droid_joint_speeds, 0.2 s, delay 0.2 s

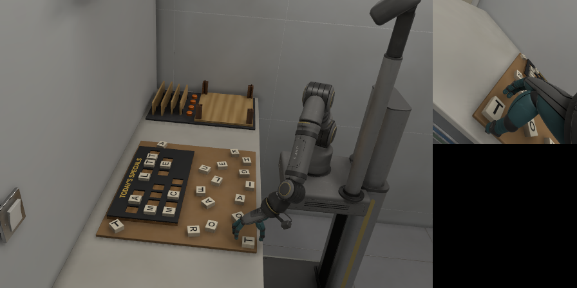R joints -65 33 6 107 -60 45 117, 302 384 46, 0 0 -100, 100 -2 0, 64, tips 13 1 104, 18 78 105, 4 78 105. Torso joints 574. Base. Camera 394 1312 939, 3 -86 -52, -100 -7 6

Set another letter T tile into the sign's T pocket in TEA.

[-0.03, 0.08, -0.03, -0.02, -0.03, -0.01, 0.10, 0.55, 0.000, 0.029, 0.000, 0.000, -0.028, 0.000, 0.000, -0.032, 0.000, 0.000, 0.000, 0.000, 0.00]
